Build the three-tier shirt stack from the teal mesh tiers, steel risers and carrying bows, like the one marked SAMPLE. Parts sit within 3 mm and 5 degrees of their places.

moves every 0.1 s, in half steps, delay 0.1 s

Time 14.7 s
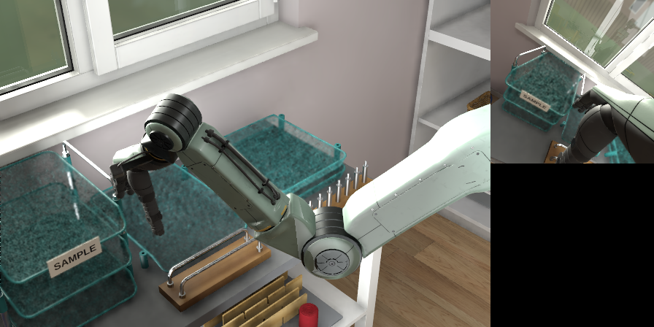C533 R448677494498600499443500582115t519487648i527625649m505626650r484626645e532679468

hold
B500500496
B500500486
B500500472
R500500504 B500500460
B500500451
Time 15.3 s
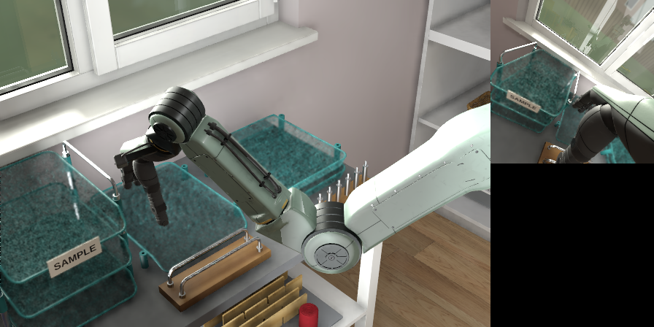C533 R449677501498600499447500585115t519487648i527625649m505626650r484626645e533679472

B500500446
R502498501 B500500445
B500500447
B500500452
B500500461
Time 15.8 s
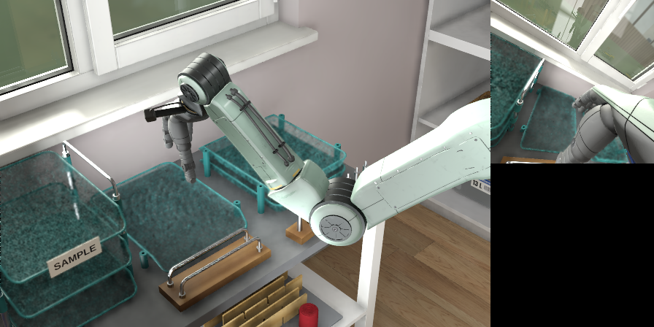C533 R465677538498600499467500594115t519487648i527625649m505626650r484626645e539679489

B500500473
R499500497 B500500486
R498500495 B504500493
B514500489
B528499477
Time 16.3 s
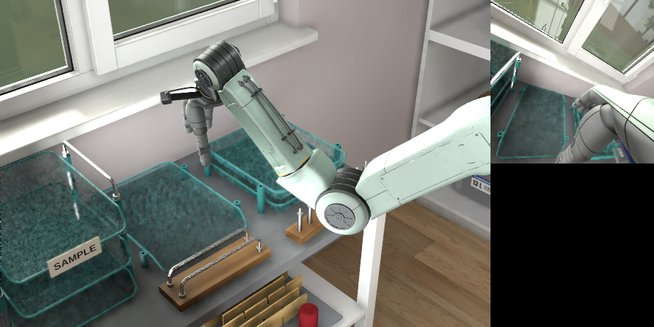C533 R471677550498600500474500597115t519487648i527625649m505626650r484626645e543679497

R498506510 B540499466
R499506513 B547498461
B549498458
B547498460
B541499466
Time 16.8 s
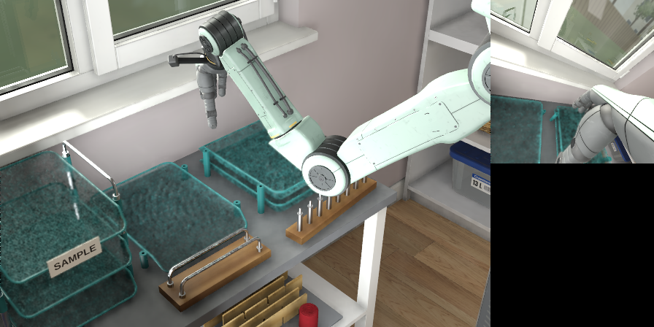C533 R476678592498600500488500599115t519487648i527625649m505626650r484626645e540679526

B531499474
B519500484
R500496494
hold
hold
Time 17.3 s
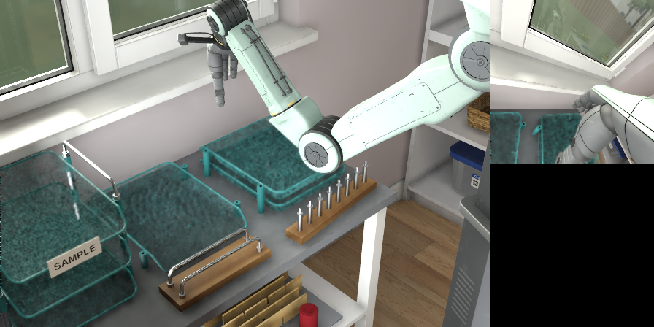C533 R480678612498600499495500600115t519487648i527625649m505626650r484626645e539679546

R500500500
hold
hold
hold
hold
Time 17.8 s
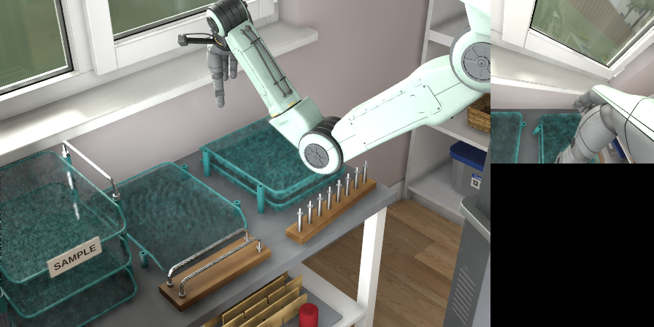C533 R480678611498600500495500600115t519487648i527625649m505626650r484626645e539679545

hold
hold
hold
Ri498500500m500485500r500494501
Ri495500500m500453488r500468498
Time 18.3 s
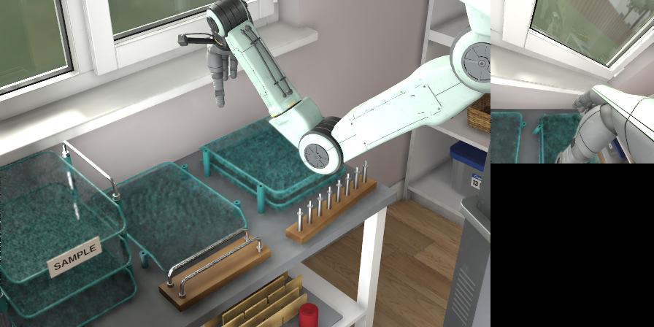C533 R481677611498600500495500600115t519487648i527625649m505625650r484626645e539679545

Ri494500499m502434460r501431472
Ri495500499m503449444r503433442
Rm503477456r505465444
Rm501495480r502492468
Rr500498491
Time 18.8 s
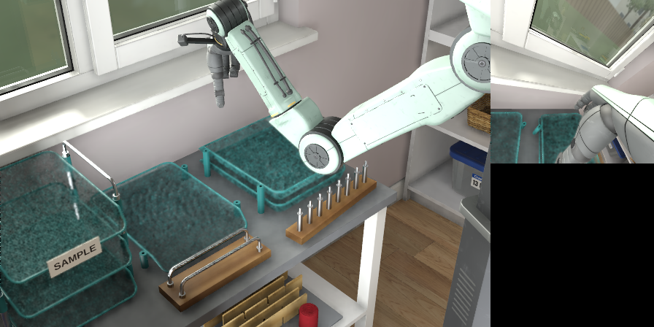C533 R481677611498600500495500600083t520487647i520625648m508553595r487548593e539679545

Rr500500494
Ri500498501m500500499
R500498496500498500500t500503501i500489502
R498496489499496502500t500507501i500486502
R494506476500490506500t500510501i500486501
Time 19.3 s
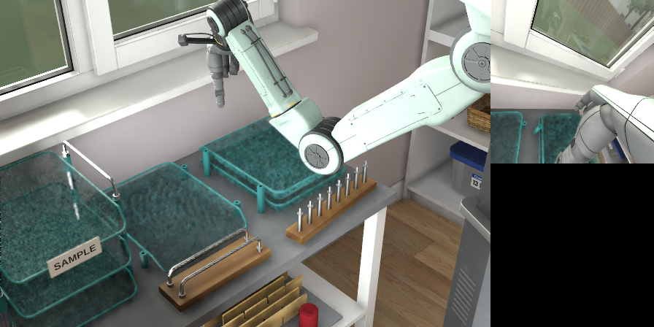C533 R480677611498600500494500600077t520489648i520617650m508552590r487549580e539679545

R492524465499484508500t500511500i500489500
R489542455498480510500t500510500i500490500
R488552448498478512500t500510500i500490500
R487560446498478512500t500510500i500490500
R487562446495476513500t500511500i500489500
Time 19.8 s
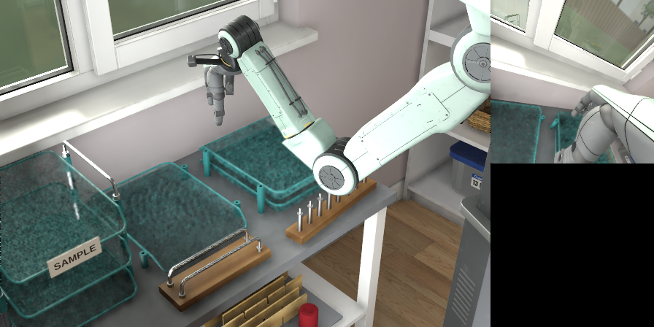C533 R477687599489599498477500597051t520506649i520599650m508552590r487549580e546688538

R487562444495474513500t500511500i500489500
R487564444495476513500t500511500i500495500
R485564445493476512500t500510500i500495500
R485564445493476512500t499500500i500498500
R487562446493476512500t500507499i501488498m500500499r500500499
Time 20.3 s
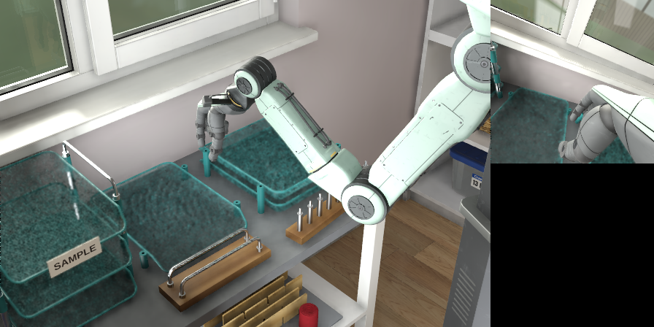C533 R472704583479597489454500589028t520522649i520587650m508552589r487549580e560699528

R487564446493476512500t500501500i499499500m500501500r500499500
R485564445491474512500t500504500i499502500r500500501
R485564445492474510500t500506499i500498499r499500500
R486564447492476510500t500503500i500502500
R485564449492478510500
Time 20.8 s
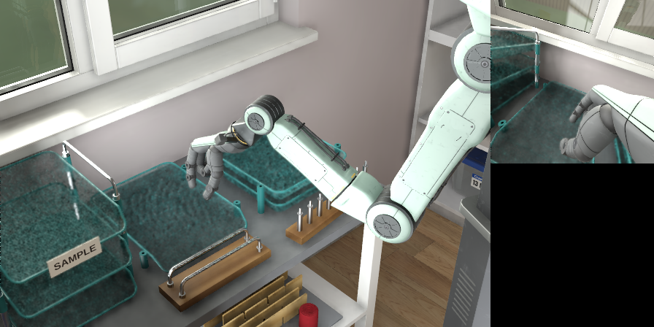C533 R468722567474594477434500575021t519528648i520582649m508553589r486548580e572705520

R487560455490480509500r501500500
R489556462491482507500
R491546473494488504500
R495536485497494503500
R498522493499496502500
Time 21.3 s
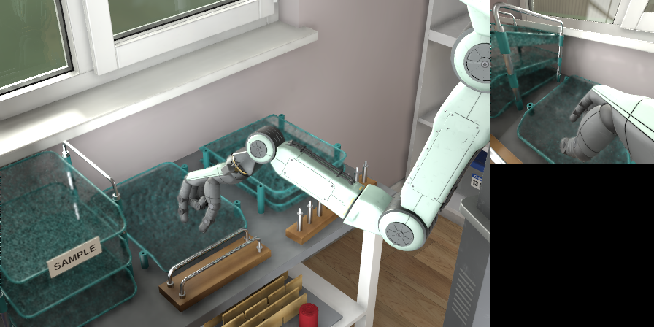C533 R465737556473590466423501564023t519527649i520585650m508553589r487549579e578707516

R500510500
R500502500
R500500500
hold
hold
R499516502
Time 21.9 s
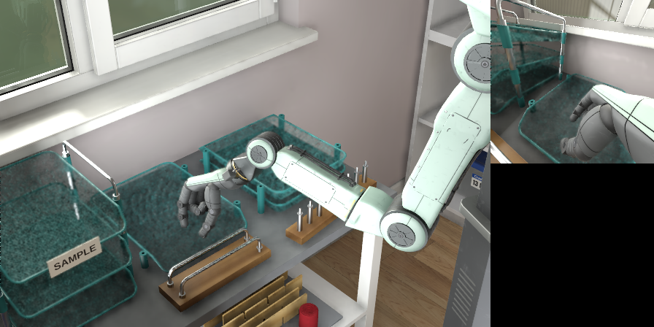C533 R465739555472590466422500563023t519527649i520585650m508553589r487549579e579707516

R499530502
R501536498
R505534493
R511520487
R517506483
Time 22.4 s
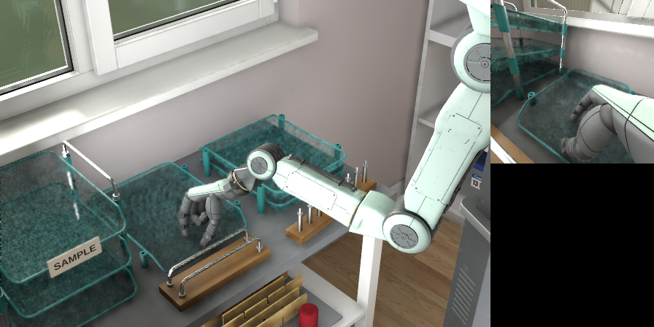C533 R465746555472590466422500563022t520528648i520585650m508553589r487549579e580707515

R518506481
R515506482
R515506482t498496501
R515506482
Rt498493501i499499500
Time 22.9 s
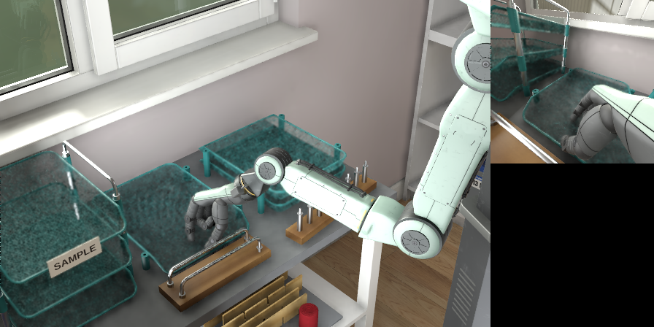C533 R469746550472590466423500563019t521531648i520586650m508553589r487549579e585708512

R504506495t498493501
R501504498t498492501
R500502500
R500500500t497493501
hold
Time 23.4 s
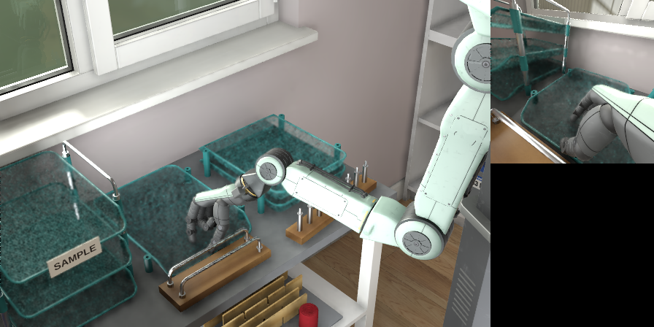C533 R469746550472590466423500563023t520527649i520585650m508553589r487549579e586709511

Rt498496500
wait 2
Rt499499500
hold
Rt499500500
R500500500
R500486500t499501500
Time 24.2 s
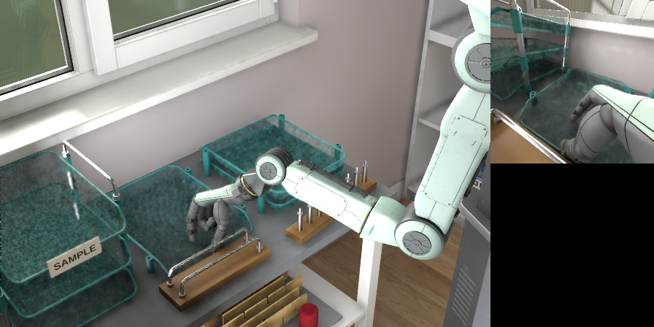C533 R469746550473590466422500563026t519524649i520585650m508553589r487549579e585709511

R502466501
R510442506500502500500t501502500
R524426516500506500500t501502500
R549434529498510499500
R573452543496516499500
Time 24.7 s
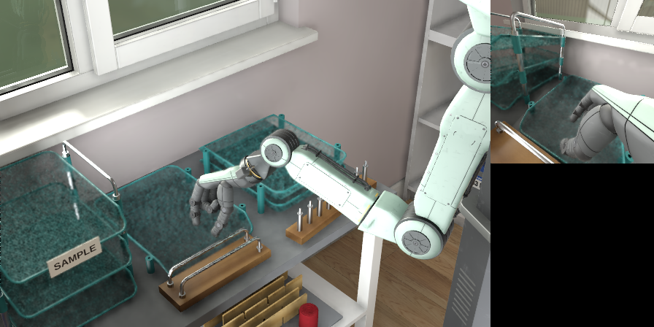C533 R473733552471590467425500566024t519526649i520585650m508553589r487549579e586709512

R586470550498518499500
R591484552499520497500
R591492552499520497500
R591494552499520497500
R594494551499520497500
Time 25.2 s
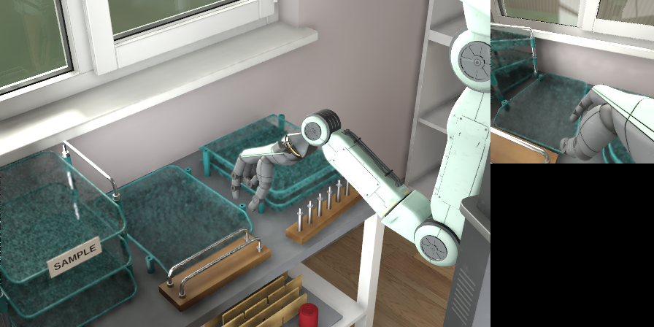C533 R497726566466590471438502578023t519527649i520585650m508553589r487549579e595710507

R594494551501520498500
R592494550501520498500
R592496550501520498500
R594496551502520501500
R595494549503520499500
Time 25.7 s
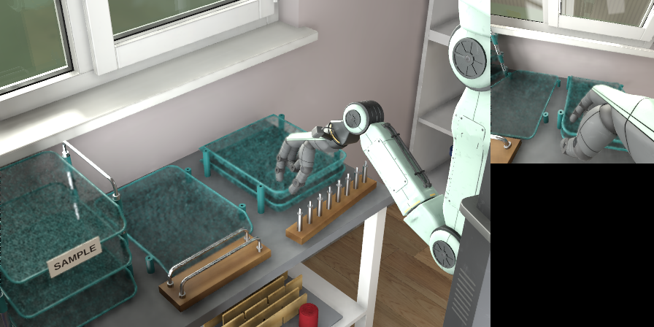C533 R523724580461590478454502589023t519527649i520585650m508553589r487549579e602710500

R595494549503522499500
R594494551503522499500
R592494550501520498500
R591494552501520498500
R593496553501520498500
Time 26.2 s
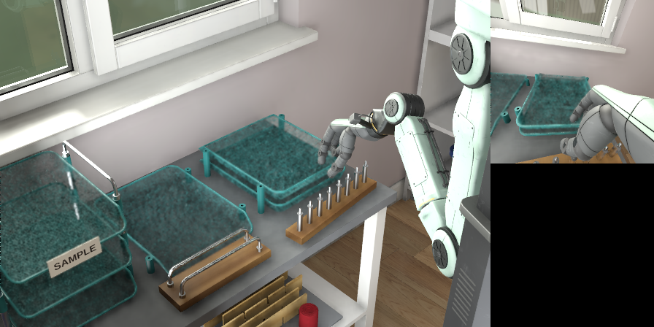C533 R546723592458590486470500595023t519527649i520585650m508553589r487549579e601710497

R592498550501520498500
R587500548501520498500
R579504545501518498500
R554514531501512498500
R528520515501506498500
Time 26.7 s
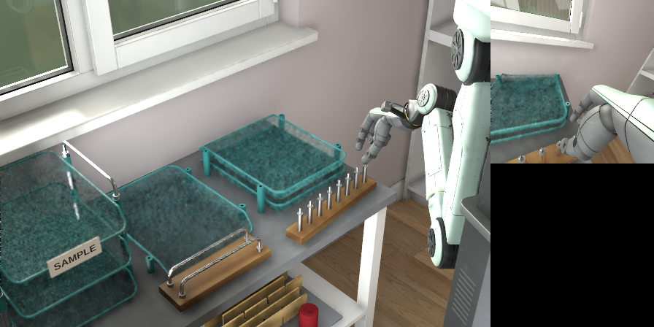C533 R571723607456590495489500599023t519527649i520585650m508553589r487549579e600710502

R510514506501504498500
R503506503
hold
hold
hold
R500510500t500504500i500496500
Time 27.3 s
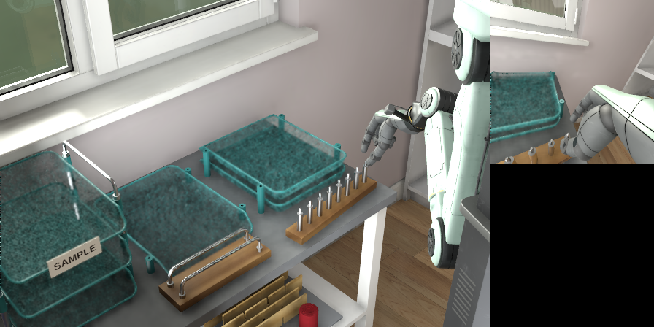C533 R574725608456590496491500600023t519527649i520585650m508553589r487549579e600710502

R500524500t501506500i501495500
R502538501i501494500
R502548501t500505500i501494500
R500542500t500505500i500495500
R500528500500500500500t499505500i500495500
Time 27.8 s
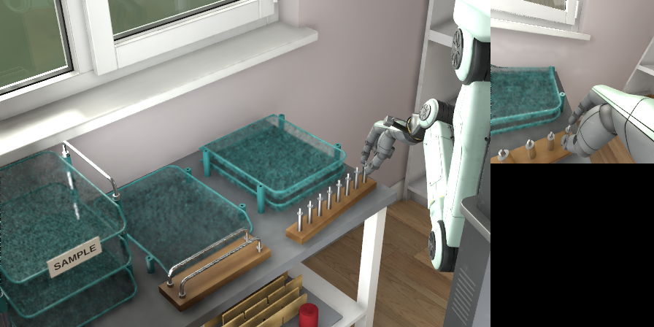C533 R574734608456590496491500600012t520534649i521578650m508553589r487549579e599710499

R500514500t500505500i501495500
Rt500505500i501495500
Rt500505500i500495500
Rt500506500i500495500
Rt500502499i500498499
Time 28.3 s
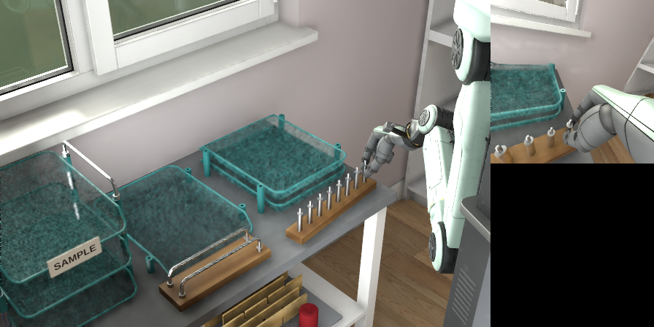C533 R574737608456590496491500600002t519540649i521571651m508553589r487549579e599710498

Rt501506498i501495498m500499499r500500499
Rt501509497i502491497m500499496r500500496
Rt501511497i502490497
Ri502489497m500500496r500500496
Ri501490497m500500496r500500497
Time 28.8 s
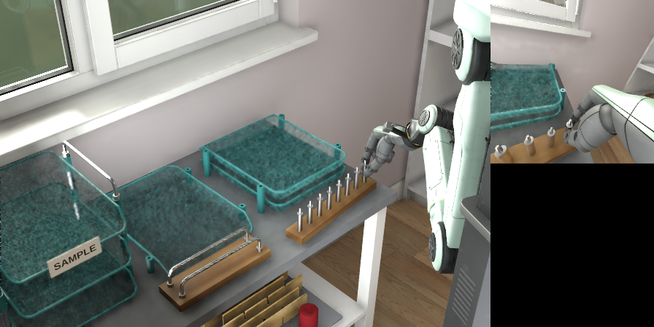C533 R574737608456590496491500600000t520542649i522570650m508552586r487549576e599710498

Rm500500496r500500497
Rm500500496r500500497
Rm500500496r500501497
Rm500500496r499501497
hold
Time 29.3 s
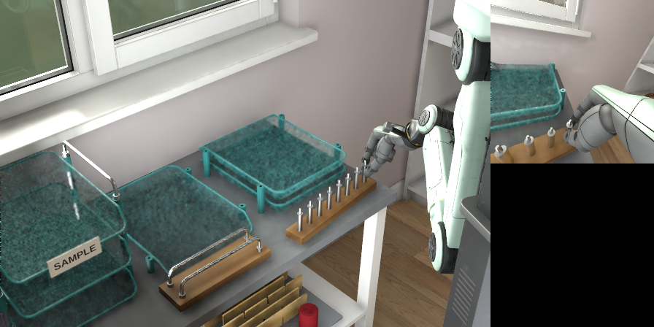C533 R574737608456590496491500600000t519542649i521569650m508552579r487549571e599710498

Rm500501497r500501498
hold
R500496500
R500482500m500501499r500501499
R498464499
R491438501
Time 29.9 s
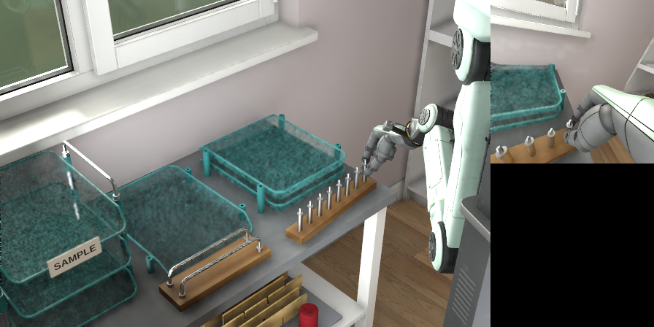C533 R574735608456590496491500600001t519542649i521569650m508554576r487551568e599710498

R478420502500502500500
R449426504500504500500
R420444508500504500500
R403468508500506500500
R396486509499508502500
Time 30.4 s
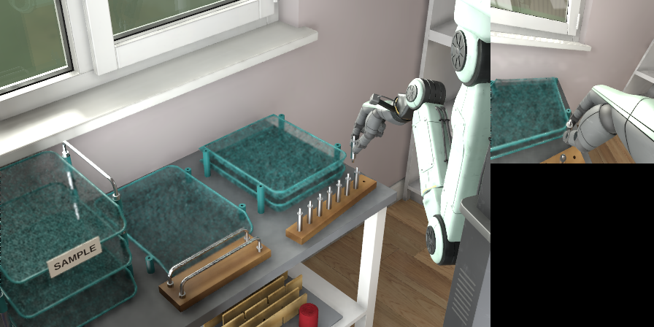C533 R563718609457590498494500600001t519542649i521569650m508554575r487551567e600710506

R394496509499508502500
R394498509500506500500
R394500509500506500500
R394500509501508503500
R394500509501508503500
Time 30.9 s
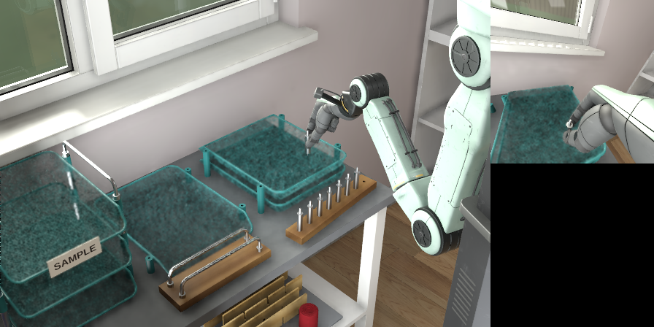C533 R534716612457590500501501600001t519542649i521569650m508554575r487551567e594709515

R394500509502508501500
R394500509500508500500
R394498509499506502500
R394498509501506503500
R394500509502508501500
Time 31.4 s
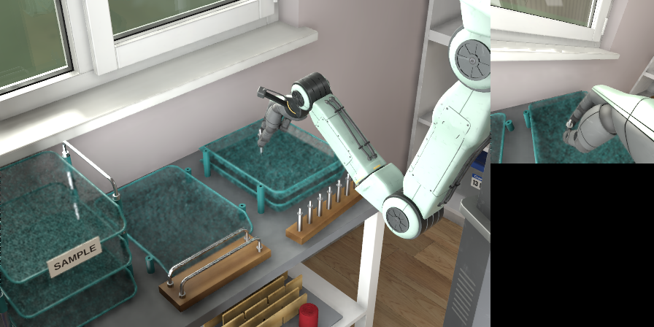C533 R503716615457590503509501600001t519542649i521569650m508554575r487551567e580706525

R394500509500508500500
R396500509500506500500
R396502509500506500500
R398508510501508503500
R409526508501508503500
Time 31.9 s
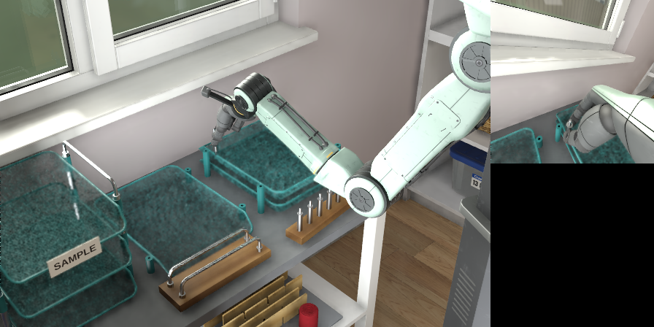C533 R474716617457590506515500599001t519542649i521569650m508554575r487551567e561697534

R427542506
R457544505500502500500
R486536503
R501522503
R504510501
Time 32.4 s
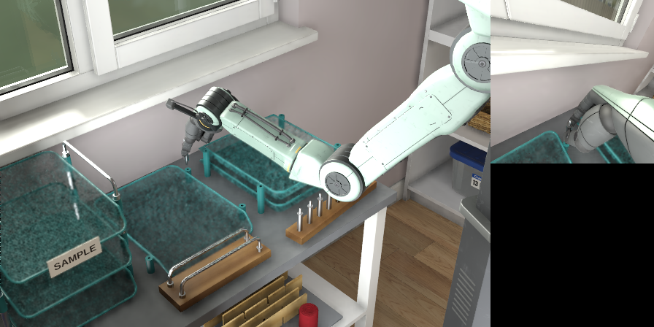C533 R457725619457590508519500598001t519542649i521569650m508554575r487551567e550690537

hold
hold
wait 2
R501500498
R501504498
R503506499
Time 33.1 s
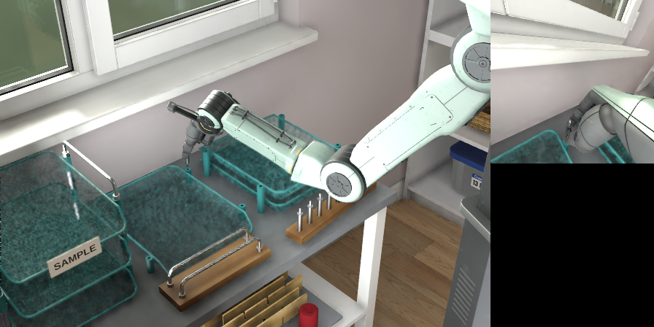C533 R457727619457590508519500598001t519542649i521569650m508554575r487551567e550691536

R503508499
R500508500
R500510500
R500510500
R500512500
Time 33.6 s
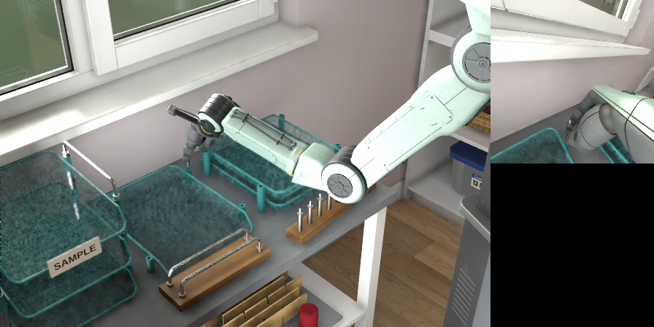C533 R457729619457590508519500598001t519542649i521569650m508554575r487551567e551691536

R500510500
R500508500
hold
R503502499
hold
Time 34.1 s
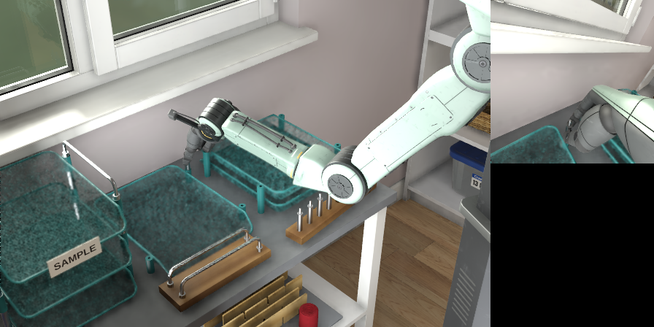C533 R457732619457590508519500598001t519542649i521569650m508554575r487551567e551691536

R500500500
hold
Rt501505499i501495499
R500500500t501500500i500499500
Rt500499500i500501500
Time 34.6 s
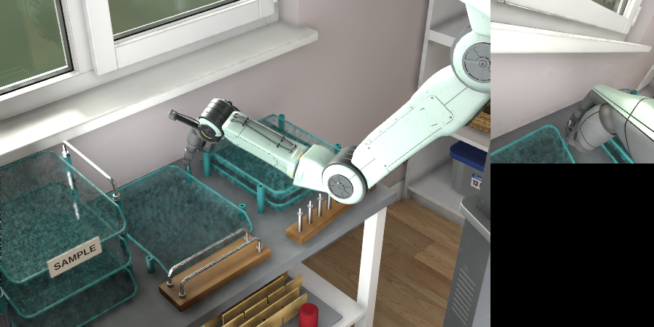C533 R457732619457590508519500598001t519542649i521570650m508554575r487551567e551691536

hold
Rt500499500i500501500
R500498500i500501500
R500494500t500495499i499505499m500500501r500500501
R500492500t500493499i499508499m500500502r500498506
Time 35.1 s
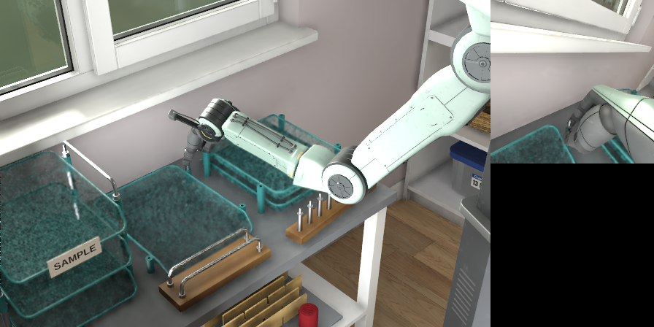C533 R457732619457590508519500598005t519539649i521571651m508554575r487551567e551691536

R500488500t500491500i498510500m500498508r500499506
R500480500t500491500i499510500m500496508r500499507
R513470499m500499508r500499506
R536460495500496500500t500497500r500499505
R564462490500492500500m500502504r500499503
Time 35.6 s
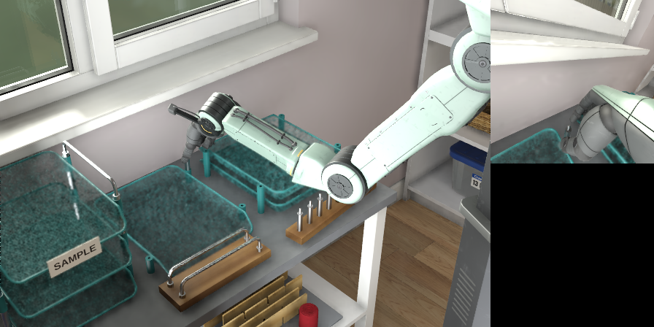C533 R458727619457590508519500598021t519528648i520584650m508551584r487549576e551692536

R588478489500490500500m500500503
R601494487500488500500
R604500486500486500500m499500502
R603502484500486500500
R603502484498486499500
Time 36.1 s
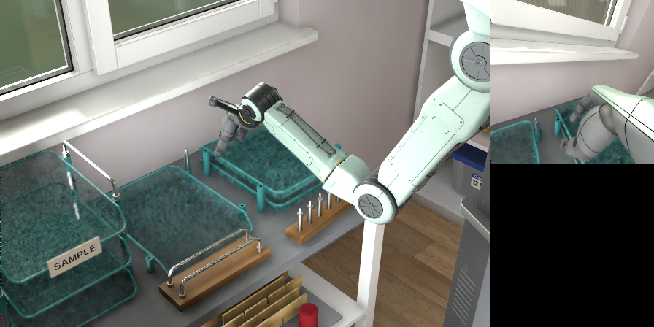C533 R482721615456590504510500600023t519527649i520586650m508552589r487548579e569702529

R604502486498486499500
R604502486500488500500
R605502484501488498500
R602500485499486497500
R602500485498486499500
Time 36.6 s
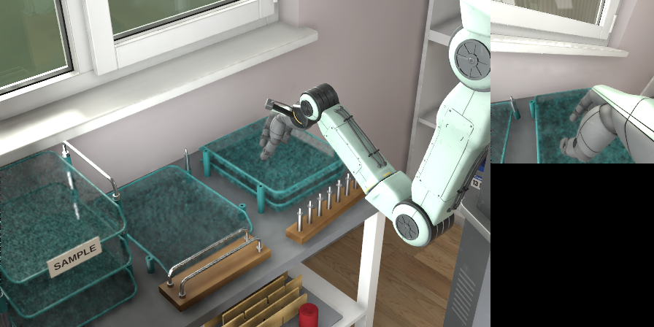C533 R510721611456590499497499600023t519527649i520586650m508552590r487548579e588708519

R602500485500488500500
R602500485500488500500
R602500485498486499500
R601502487498486499500
R601502487499488497500
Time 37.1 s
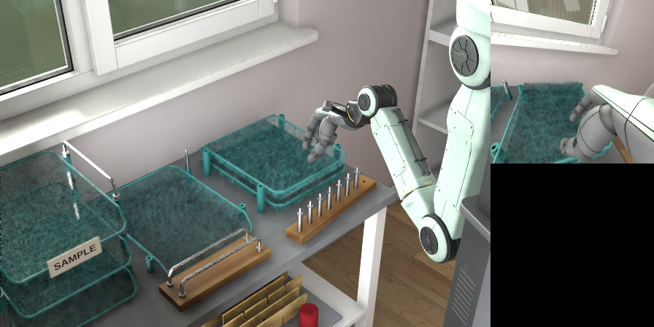C533 R539721606456590493484500599023t519527649i520586650m508552590r487548579e598710508

R599504487499488497500
R593508486498488499500
R573512489498492499500
R543518495499496497500
R520518499499496497500
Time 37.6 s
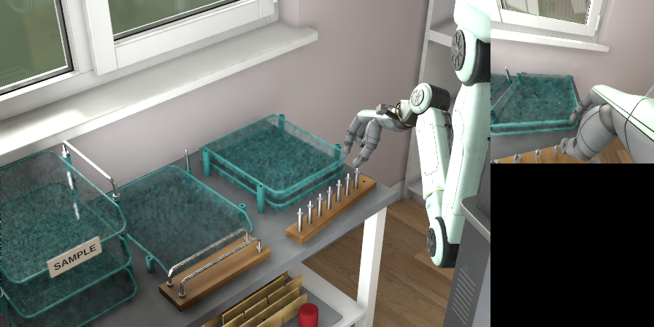C533 R564722602457590489474500596023t519527649i520586650m508552590r487548579e600710502

R508512501
R504504501500500500500
hold
hold
hold
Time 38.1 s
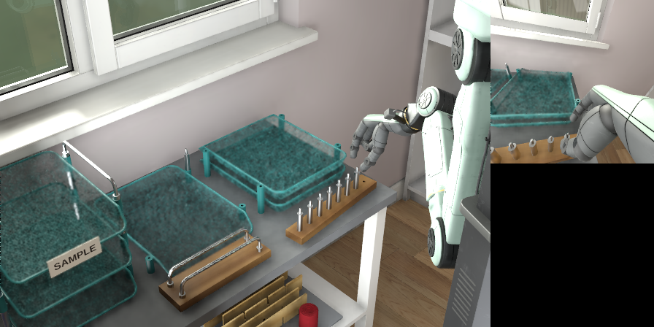C533 R567725602458590488472500596023t519527649i520586650m508552590r487548579e600710502

R497512501t501503500i500498500
R497524501t500505500i500496500
R500538500t500505500
R501546498t500504500i500496500
R501540498t500504500i500496500
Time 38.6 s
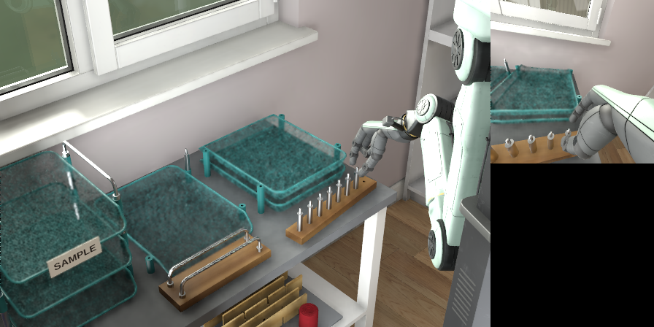C533 R567731602458590487472500596017t519532649i520583650m508552590r487548579e600710500

R500528500t500504500i500496500
R500514500t500504500i500496500
R500504500t500504500i500496500
Rt500504500i500496500
R500500500t500504500i501495500
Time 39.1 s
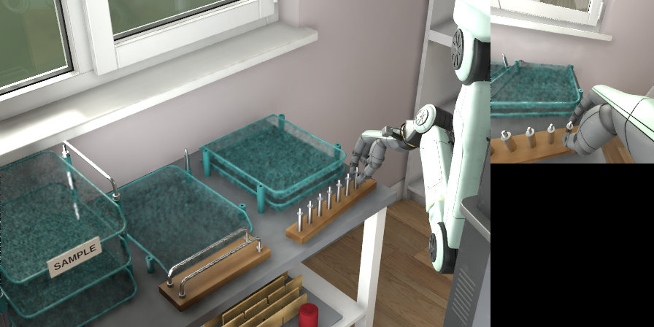C533 R567737602458590488472500596008t520538649i521577650m508552590r487548579e599710498

Rt500504500i501495500
Rt500504500i501495500
Rt500504500i500496500
Rt500501499i500499499
Rt500505498i500495498m500500498r500500499
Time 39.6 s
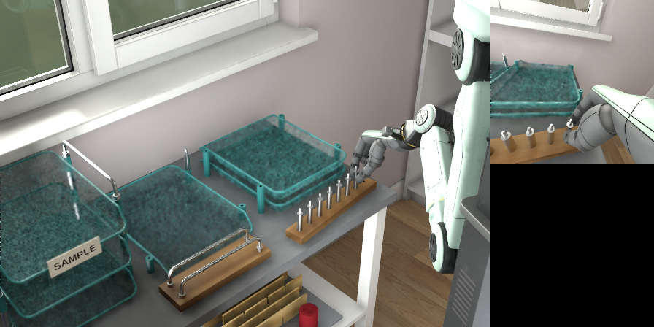C533 R567737602458590488472500596001t520542649i521572651m507552590r487548579e599710498

Rt500509497i501492497m501499496r500500496
R500498500t501510497i502491497
R500482500m500500496r500500496
R500462500i501492498m500500496r500500497
R496436500m500500496r500500497
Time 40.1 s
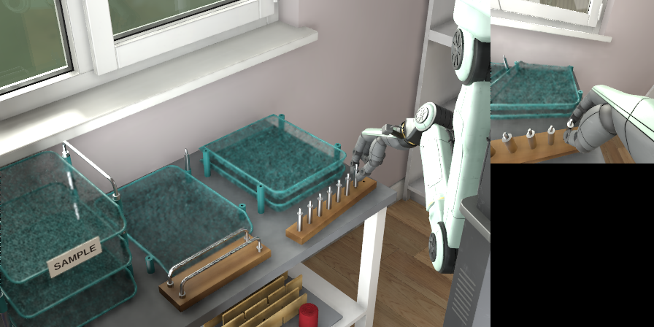C533 R567734602458590488472500596000t519543648i522571650m508552585r487548574e599710498

R486418497m500500496r500501497
R462418488498502499500
R437430480496504499500t501508498i501491497m500500496r500501497
R419460476498506499500
R410486472497506501500m500501497r500501497
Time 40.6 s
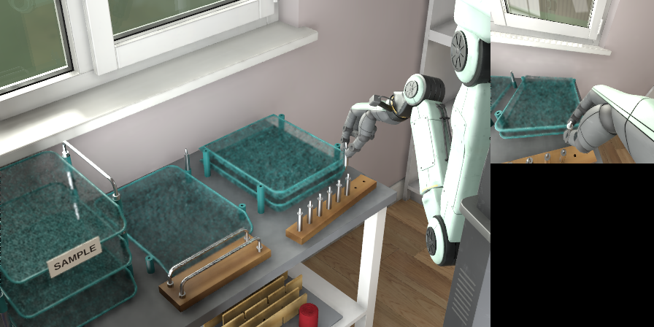C533 R557714599458590488475501597000t519543648i521571650m508552579r487550570e600710504

R409498469499506502500
R411500470504506501500
R413500471507506503500m500501499r500501499
R415500470509506504500
R415502470507506503500
